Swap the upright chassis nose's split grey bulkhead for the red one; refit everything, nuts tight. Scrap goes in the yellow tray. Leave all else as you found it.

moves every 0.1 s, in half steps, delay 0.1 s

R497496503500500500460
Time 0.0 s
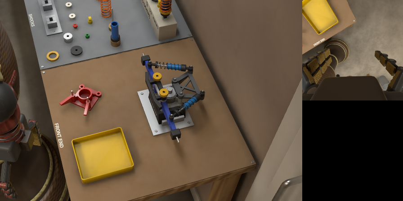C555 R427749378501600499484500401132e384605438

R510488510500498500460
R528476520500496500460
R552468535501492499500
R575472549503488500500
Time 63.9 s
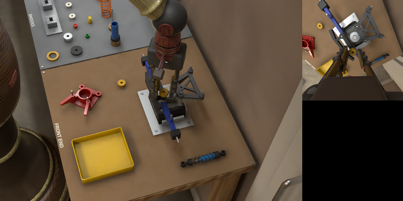C555 R512759447501600500594499466031e430625465

R497496500500612500500
R499496499500612500500
R499496499500614500500
R497498500500614500500
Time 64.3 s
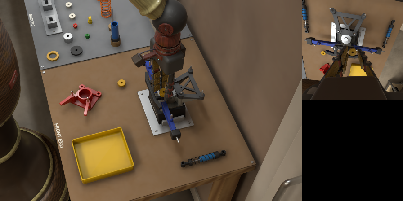C555 R512759447501600500538500408031e430625465

R496498499500612500500
R496496499500612500500
R497496500500614500500
R497496500500614500500
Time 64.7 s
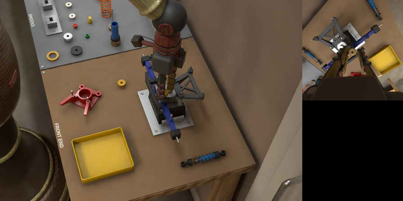C555 R511759447501600500457500410031e430625465

R499496499500612500500
R499496499500612500500
R497498500500612500500
R497498500500612500500
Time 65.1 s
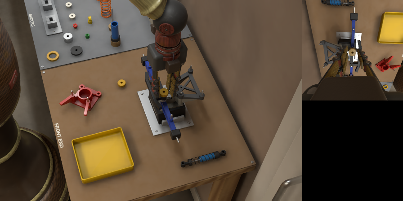C555 R512759447500600500404500472031e430625465

R497496500500614500500
R497496500499614499500
R497496500499612499500
R497496500501612499500
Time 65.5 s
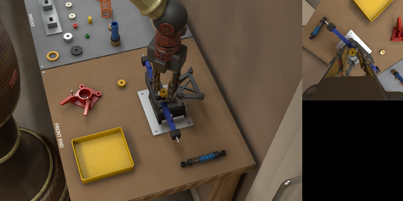C555 R511759447501600500415501552031e430625465

R499496499501614499500
R497498497500606500484
R499498499500566500500
R497496500500526500500
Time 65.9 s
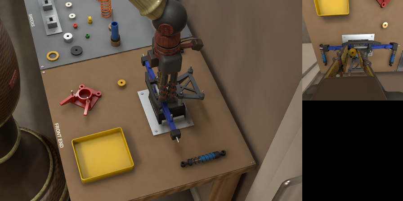C555 R511759447501600500475500597031e430625465

R497496500
hold
hold
hold
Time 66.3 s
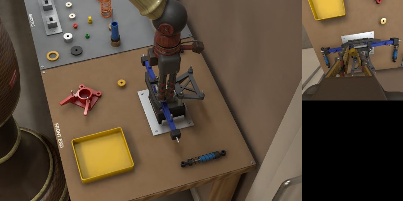C555 R511759447501600500481500598023e430625465

hold
hold
R497496500500452500490
R497496500500406500500
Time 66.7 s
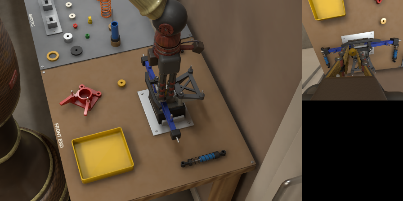C555 R511759447501600500477500597022e430625465

R497496500500388500500
R497496500500388500500
R497496500500388500500
R497496500500386500500
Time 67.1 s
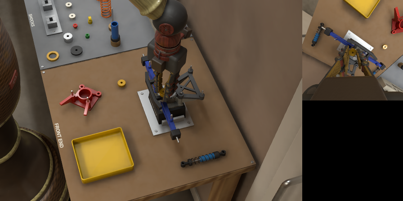C555 R512759447501600500413501550022e430625465

R497496500500386500500
R497496500500386500500
R497496500500388500500
R496496501500388500500
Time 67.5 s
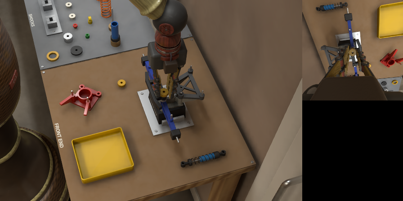C555 R512759447501600500405501469022e430625465

R494496500500386500500
R494496500500386500500
R494496500500386500500
R494496500500388500500
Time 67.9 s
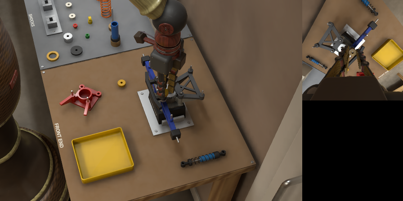C555 R512759447501600500460500409022e429625465

R494496500500388500500
R496496499499386501500
R496496499499386501500
R496496499499386501500
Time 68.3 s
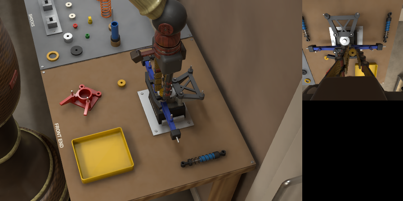C555 R512759447501600500541499409022e429625465

R496496499500388500500
R496496499500388500500
R496496499500386500500
R496496499500386500500
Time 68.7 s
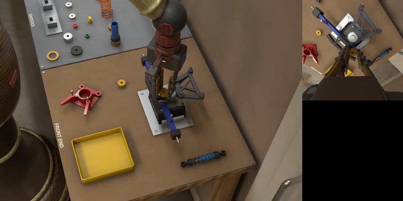C555 R512759447501600500595499469022e430625465

R496496499500386500500
R497496497500386500500
R497496497499388499500
R497496497499396499510
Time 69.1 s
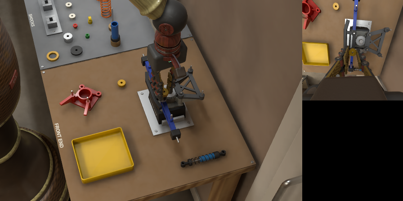C555 R512759447501600500587499550022e430625465

R497496497500434500509
R497496497500476500500
hold
R497496500500508500500
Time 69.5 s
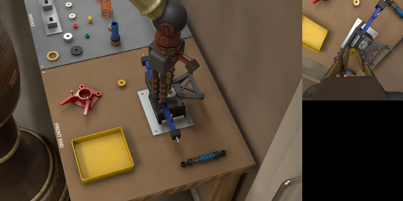C555 R511759447501600500561499580029e430625465

R497496500500546500500
R497498500500588500500
R497498500500610500500
R497496500500614500500
